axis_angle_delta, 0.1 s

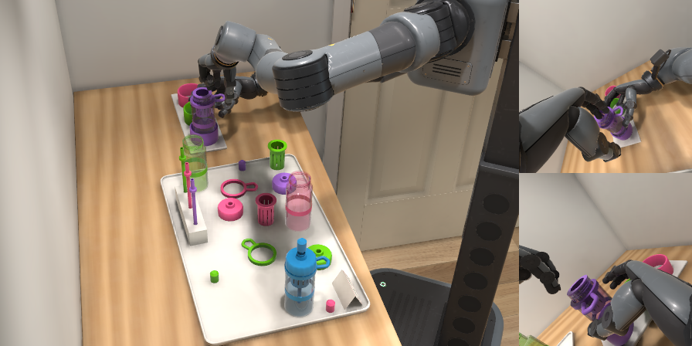R 614 91 91, 24 94 -25, 97 -25 0, 75, tips 17 1 123, 28 93 125, 6 93 125, -13 40 67. L 555 140 182, 1 0 -100, -77 63 -1, 60, tips 17 -9 124, 27 -85 125, 6 -85 125, -13 -40 66. Camera -85 1511 1183, 28 -72 -64, -93 -37 0

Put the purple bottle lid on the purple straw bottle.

right position: 0.3 1.4 -0.1; rotation: -0.30 0.26 -0.92 0.1; gripper: 7.6; thumb: 0.0 0.0 0.0; index: 0.0 0.0 0.0; middle: 0.0 0.0 0.0; ring: 0.0 0.0 0.0
left position: -5.6 2.2 -1.5; rotation: 0.00 0.03 1.00 7.6; gripper: 6.6; thumb: 0.0 0.3 0.0; index: 0.1 -0.3 0.0; middle: 0.0 -0.3 0.0; ring: 0.0 0.0 -0.1
